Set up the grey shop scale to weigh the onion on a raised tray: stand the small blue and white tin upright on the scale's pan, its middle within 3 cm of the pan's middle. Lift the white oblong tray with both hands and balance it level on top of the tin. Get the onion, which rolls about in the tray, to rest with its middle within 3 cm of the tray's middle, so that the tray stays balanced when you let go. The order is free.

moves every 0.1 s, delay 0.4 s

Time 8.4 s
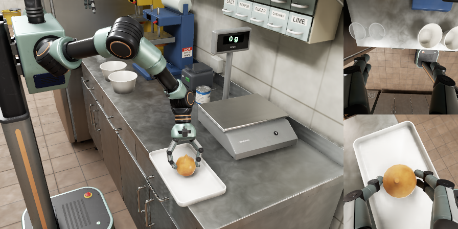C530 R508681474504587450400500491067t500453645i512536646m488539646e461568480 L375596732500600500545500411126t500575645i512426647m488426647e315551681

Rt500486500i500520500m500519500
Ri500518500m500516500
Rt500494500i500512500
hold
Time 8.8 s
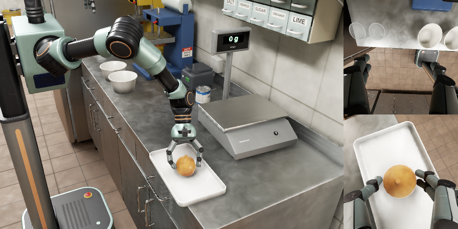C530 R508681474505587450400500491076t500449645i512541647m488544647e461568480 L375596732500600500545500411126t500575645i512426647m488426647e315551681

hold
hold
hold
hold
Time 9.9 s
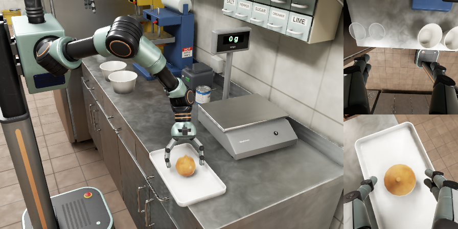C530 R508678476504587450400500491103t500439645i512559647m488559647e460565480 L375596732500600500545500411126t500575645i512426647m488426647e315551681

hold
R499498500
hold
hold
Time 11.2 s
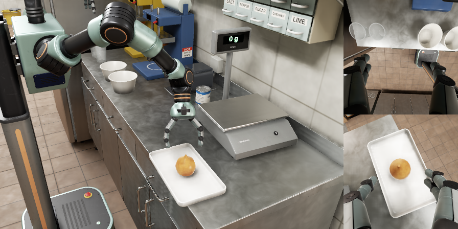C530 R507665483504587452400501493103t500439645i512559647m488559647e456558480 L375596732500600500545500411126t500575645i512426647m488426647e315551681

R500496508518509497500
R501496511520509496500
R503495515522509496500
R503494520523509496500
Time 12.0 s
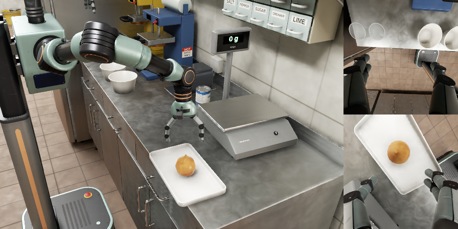C530 R509662491506600494402507517103t500439645i512559647m488559647e444570456 L375596732500600500545500411126t500575645i512426647m488426647e315551681

R507482536526504496500
R507479536525503497500e494544493
R507477537525503497500e496545497 Le501500500
R506475535524502497500
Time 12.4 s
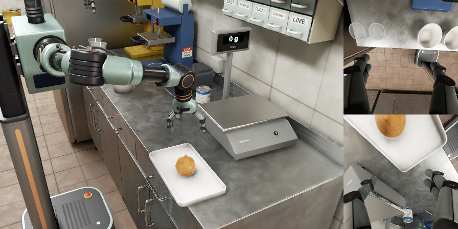C530 R512658505513595530405503531103t500439645i512559647m488559647e437586447 L375596732500600500545500411126t500575645i512426647m488426647e315551681

R505474533522500497500
R503477529519500497500
R502478525516500497500
R501480521513499498500
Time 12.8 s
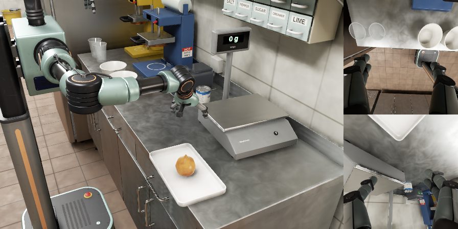C530 R515649521519578560406496535103t500439645i512559647m488559647e436602445 L375595732500600500545500411126t500575645i512426647m488426647e315551681

R501484516510499499500
R501488510507499499500
R499493505505500499500
hold
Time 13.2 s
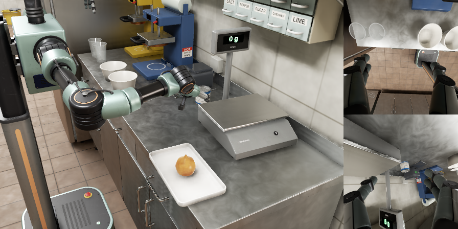C530 R517639533521559578406491533103t500439645i512559647m488559647e437614447 L375596732500600500545500411126t500575645i512426647m488426647e315551681

hold
hold
hold
hold
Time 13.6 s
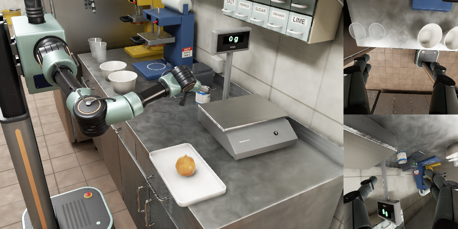C530 R517635537521552583406489531103t500439645i512559647m488559647e437616448 L375596732500600500545500411126t500575645i512426647m488426647e315551681

R499499501501500501500
R498499509506501502500
R498499519513503504500
R497498528520505507500
R497497532525507510500
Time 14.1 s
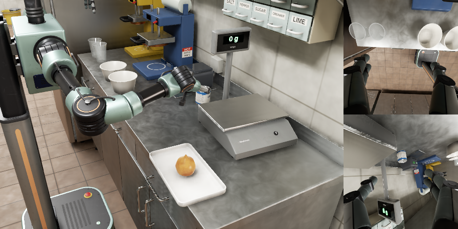C530 R517635537521551583406489531103t500439645i512559647m488559647e437617449 L375596732500600500545500411126t500575645i512426647m488426647e315551681

R497495533527508512500
R498493530527508512500
R499492527528509513500
R500492523528509514500
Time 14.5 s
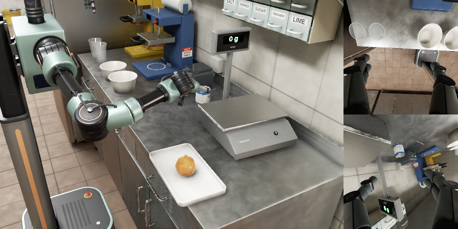C530 R517634547522534591409474532103t500439645i512559647m488559647e436629453 L375596732500600500545500411126t500575645i512426647m488426647e315551681

R500492519527509516500
R501492516527508517500
R502494513526508517500
R503496510525508517500
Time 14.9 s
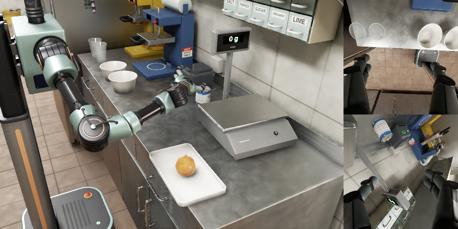C530 R517631559531502595420446527103t500439645i512559647m488559647e432645462 L375596732500600500545500411126t500575645i512426647m488426647e315551681

R503498508524508518500
R503500506525508519500
R503503504525508519500
R503505503524507520500
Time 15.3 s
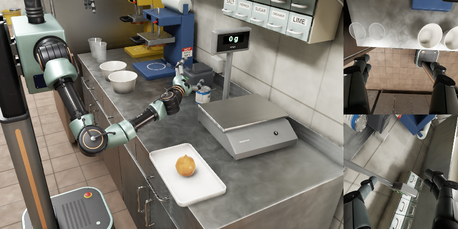C530 R518628566545476586439421509103t500439645i512559647m488559647e426659474 L375596732500600500545500411126t500575645i512426647m488426647e315551681

R503508503523507520500
R502509502522506520500
R500507501516504514500
R500505500509502508500
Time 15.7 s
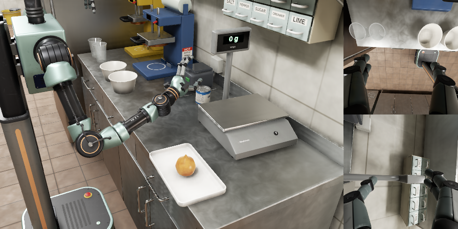C530 R520628568562463569463408484103t500439645i512559647m488559647e418669488 L375596732500600500545500411126t500575645i512426647m488426647e315551681

R500504499506502505500
R500503499505502505500
R499502499505501504500
R499502499505501504500
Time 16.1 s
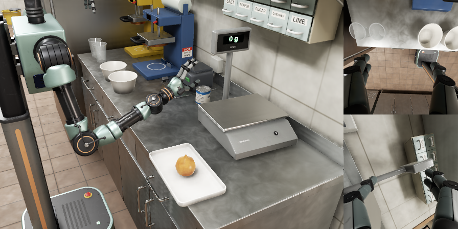C530 R522632569576463554484409461103t500439645i512559647m488559647e411673499 L375596732500600500545500411126t500575645i512426647m488426647e315551681

R499503500505501505500
R500503500505501505500
R500503500505501505500
R499508502510502510500
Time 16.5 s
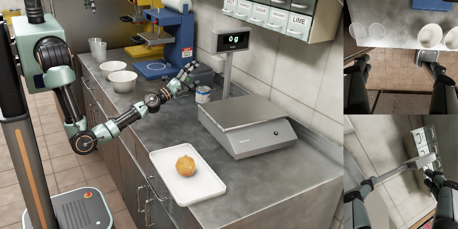C530 R522633569579465549489412455103t500439645i512559647m488559647e409675502 L375596732500600500545500411126t500575645i512426647m488426647e315551681

R497514504516503517500
R494519507521504521500
R493521509522504523500
R495522509521503524500
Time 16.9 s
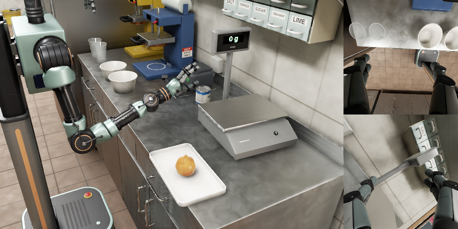C530 R522635570583467545495415448103t500439645i512559647m488559647e406676507 L375596732500600500545500411126t500575645i512426647m488426647e315551681

R499521508520501524500
R513518507515498525500
R527511507508494526500
R528506517502490526500
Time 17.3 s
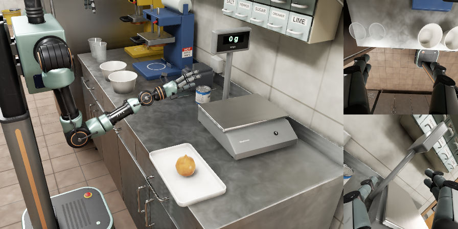C530 R520644573593483533515436425103t500439645i512559647m488559647e397676522 L374596732500600500545500411126t500575645i512426647m488426647e315551681

R516505531500487527500
R502507543500484527500
R491510547500484526500
R488515541500486526500
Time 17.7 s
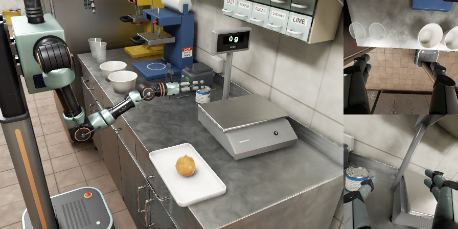C530 R527651577593511536537459417103t500439645i512559647m488559647e410674524 L374596732500600500545500411126t500575645i512426647m488426647e315551681

R490520531499488526500
R496521514497491522500
R502518501497494518500
R503511495498497511500
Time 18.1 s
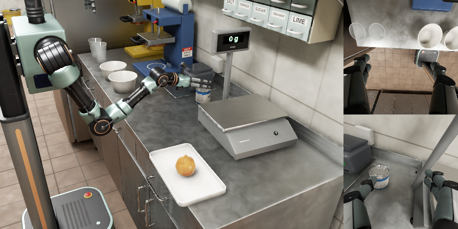C530 R527656596572543554566480428103t500439645i512559647m488559647e424668534 L375596733500600500545500411126t500575645i512426647m488426647e315551681

R501504497499499505500
hold
hold
R503505505
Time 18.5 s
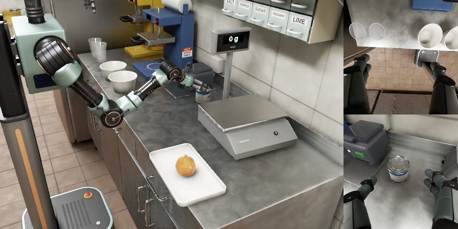C530 R526665602550563559577499436103t500439645i512559647m488559647e433663534 L375596732500600500545500411126t500575645i512426647m488426647e315551681

R508512511
R512517517
R513519520
R513520521
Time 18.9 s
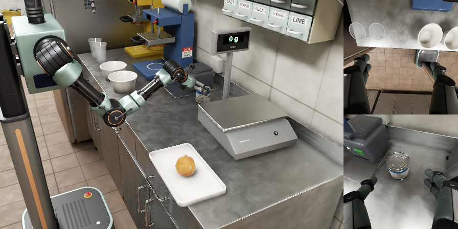C530 R526665602548565559577500437103t500439645i512559647m488559647e434662535 L374596732500600500545500411126t500575645i512426647m488426647e315551681

R512519520
R510515516
R507512512
R504505506
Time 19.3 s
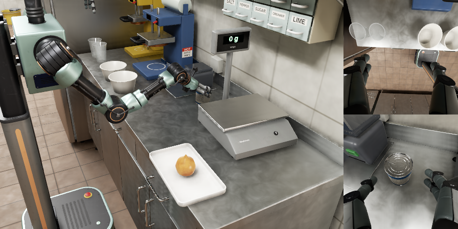C530 R531673610548565559578500437103t500439645i512559647m488559647e436659540 L375596732500600500545500411126t500575645i512426647m488426647e315551681

R501501501
hold
hold
hold
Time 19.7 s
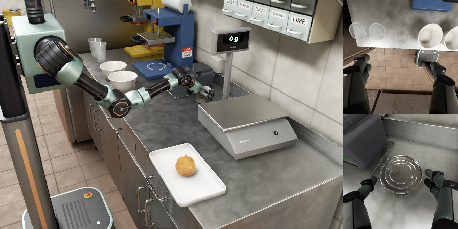C530 R535680617548565559578500437103t500439645i512559647m488559647e438655544 L375596732500600500545500411126t500575645i512426647m488426647e315551681

hold
R500499498
hold
R500499498
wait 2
Rt500507500i500497500m500496500
Rt500514500i500489500m500488500
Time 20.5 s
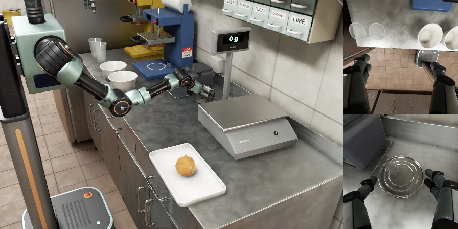C530 R535680617548565559577500437103t500439645i512559647m488559647e438655543 L375596732500600500545500411126t500575645i512426647m488426647e315551681

Ri500489500m500488500
Ri500489500m500488500
Ri500489500m500488500
Rt500502500i500488500m500488500
Rt500504500i500488500m500489500
Rt500507500i500495500m500501500
